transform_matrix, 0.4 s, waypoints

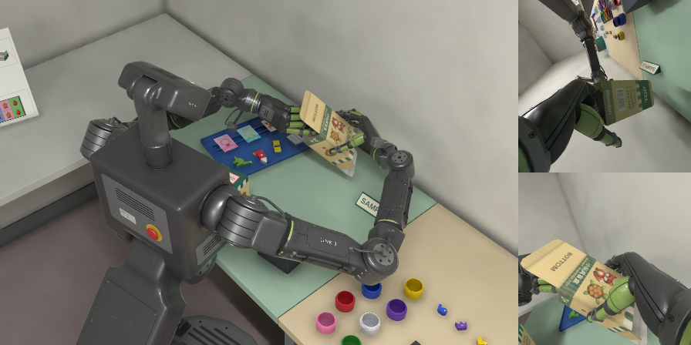R 530 -154 232, -20 90 -38, 84 36 42, 96, tips 15 -14 122, 20 98 125, 4 96 125, -13 95 121, -27 94 107. L 501 -70 247, 81 -50 -31, 52 85 0, 69, tips 15 10 123, 15 -103 125, 6 -44 74, -10 -41 66, -21 -39 60. Base. Camera -682 -845 1396, 57 45 -69, 61 -79 -2
right matrix: -0.513 0.836 -0.196 0.530 0.239 0.359 0.903 -0.154 0.825 0.416 -0.383 0.232; gripper: 0.096; thumb: 0.015 -0.014 0.122; index: 0.020 0.098 0.125; middle: 0.004 0.096 0.125; ring: -0.013 0.095 0.121; little: -0.027 0.094 0.107
left matrix: -0.262 0.521 0.812 0.501 0.160 0.853 -0.496 -0.070 -0.952 0.000 -0.307 0.247; gripper: 0.069; thumb: 0.015 0.010 0.123; index: 0.015 -0.103 0.125; middle: 0.006 -0.044 0.074; ring: -0.010 -0.041 0.066; little: -0.021 -0.039 0.060
base: 0.000 0.000 0.000

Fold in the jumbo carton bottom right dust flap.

right matrix: -0.512 0.836 -0.195 0.530 0.240 0.358 0.903 -0.153 0.825 0.415 -0.383 0.232; gripper: 0.081; thumb: 0.012 -0.007 0.123; index: 0.021 0.088 0.127; middle: 0.004 0.092 0.125; ring: -0.013 0.093 0.122; little: -0.028 0.091 0.109
left matrix: -0.322 0.497 0.806 0.480 0.128 0.866 -0.483 -0.040 -0.938 -0.052 -0.343 0.284; gripper: 0.070; thumb: 0.015 0.010 0.124; index: 0.015 -0.104 0.124; little: -0.021 -0.039 0.059
